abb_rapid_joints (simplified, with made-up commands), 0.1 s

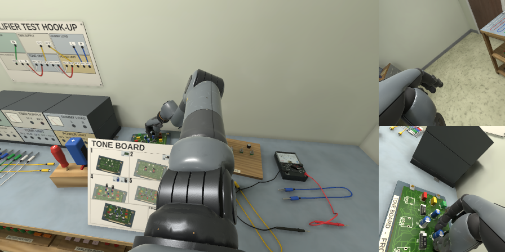R joints -15 105 -53 71 40 24 76, 342 -771 34, 5 -3 -100, 94 -32 5, 2, tips 16 34 124, 25 60 125, 6 45 64, -14 43 57. L joints 55 74 -22 121 72 -96 51, 556 242 384, 0 0 -100, -100 0 0, 96, tips 17 13 122, 29 -106 123, 6 -107 125, -18 -107 121. Torso joints 687. Base. Head -83 35. Camera 61 -87 609, 10 -81 -58, -99 -12 0
T_ROB_R: MoveAbsJ [-15.0,104.6,-52.5,70.9,39.6,23.6,75.9], v10, fine, tool0;
T_ROB_R: g_MoveTo 2.3;
T_ROB_R: Set_thumb [15.8,33.6,123.7];
T_ROB_R: Set_index [24.6,59.7,125.0];
T_ROB_R: Set_middle [5.6,45.1,63.8];
T_ROB_R: Set_ring [-13.6,42.9,56.6];
T_ROB_L: MoveAbsJ [55.0,74.0,-21.7,121.3,72.1,-95.6,51.3], v10, fine, tool0;
T_ROB_L: g_MoveTo 96.0;
T_ROB_L: Set_thumb [16.9,12.7,121.9];
T_ROB_L: Set_index [29.1,-106.0,123.5];
T_ROB_L: Set_middle [5.6,-106.9,124.6];
T_ROB_L: Set_ring [-18.0,-107.0,121.0];
Set_torso [687.1];
Set_base [0.0,0.0,0.0];
Set_head [-83.1,35.5];

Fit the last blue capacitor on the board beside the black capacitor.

T_ROB_R: MoveAbsJ [-15.0,104.6,-52.5,70.9,39.7,23.6,75.8], v10, fine, tool0;
T_ROB_R: g_MoveTo 6.4;
T_ROB_R: Set_thumb [15.8,29.6,123.8];
T_ROB_R: Set_index [24.6,62.7,125.0];
T_ROB_R: Set_middle [5.6,45.2,63.8];
T_ROB_R: Set_ring [-13.5,43.0,56.7];
Set_head [-82.9,35.5];
